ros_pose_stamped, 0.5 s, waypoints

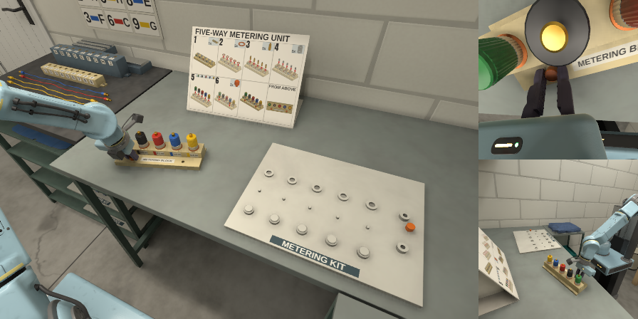R 517 268 32, 31 6 -95, 17 -99 -1, 16. Base. Camera 118 -313 599, 63 33 -70, 42 -91 -5
pose: {position: {x: 0.5165, y: 0.2677, z: 0.0323}, orientation: {x: -0.984, y: -0.083, z: -0.159, w: 0.018}}
gripper: {position: 0.0164}
base: {forward: 0.0000, left: 0.0000, turn_left: 0.000}

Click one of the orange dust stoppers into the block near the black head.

pose: {position: {x: 0.5166, y: 0.2680, z: 0.0313}, orientation: {x: -0.985, y: -0.083, z: -0.154, w: 0.014}}
gripper: {position: 0.0087}
base: {forward: 0.0000, left: 0.0001, turn_left: 0.000}
